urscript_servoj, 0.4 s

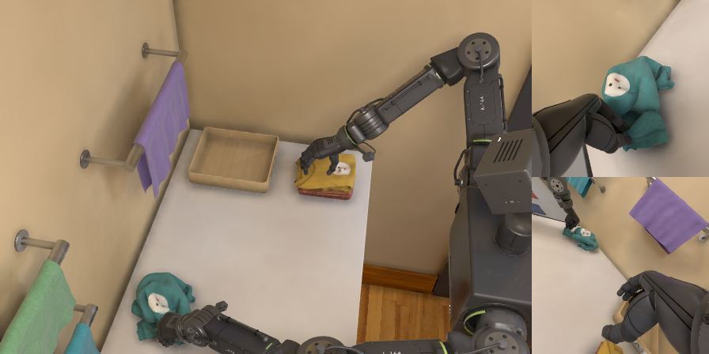R joints -3 122 -14 130 59 -16 58, 456 -321 1001, 17 5 -99, 95 26 17, 51, tips 13 7 104, 17 71 106, 3 71 105, -10 71 102, -24 73 92. L joints 82 15 -112 42 93 -28 15, 732 130 832, 6 -1 -100, -95 31 -7, 0, tips 12 -28 105, 18 -40 105, 4 -40 106, -11 -38 102, -23 -40 92. Torso joints 694. Base. Camera 395 707 2121, 13 -65 -75, -98 -19 0
servoj([-0.0567, 2.1357, -0.2472, 2.2686, 1.0323, -0.2841, 1.0115]) # right
rq_move(95) # right
set_thumb([0.013, 0.007, 0.104]) # right
set_index([0.017, 0.071, 0.106]) # right
set_middle([0.003, 0.071, 0.105]) # right
set_ring([-0.010, 0.071, 0.102]) # right
set_little([-0.024, 0.073, 0.092]) # right
servoj([1.4396, 0.2693, -1.9555, 0.7300, 1.6191, -0.4958, 0.2537]) # left
rq_move(255) # left
set_thumb([0.012, -0.028, 0.105]) # left
set_index([0.018, -0.040, 0.105]) # left
set_middle([0.004, -0.040, 0.106]) # left
set_ring([-0.011, -0.038, 0.102]) # left
set_little([-0.023, -0.040, 0.092]) # left
set_torso([0.694])
set_base([0.000, 0.000, 0.0000])

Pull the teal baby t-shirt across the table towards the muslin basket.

servoj([-0.0560, 2.1334, -0.2476, 2.2692, 1.0304, -0.2861, 1.0118]) # right
rq_move(93) # right
set_thumb([0.013, 0.008, 0.104]) # right
set_index([0.018, 0.071, 0.106]) # right
set_middle([0.004, 0.070, 0.105]) # right
set_little([-0.023, 0.073, 0.091]) # right
servoj([1.6168, 0.3808, -2.0883, 1.0318, 1.4441, -0.4547, 0.5892]) # left
set_thumb([0.017, -0.063, 0.087]) # left
set_index([0.014, -0.020, 0.094]) # left
set_middle([0.004, -0.029, 0.099]) # left
set_little([-0.023, -0.041, 0.092]) # left
set_base([0.000, 0.000, 0.0005])
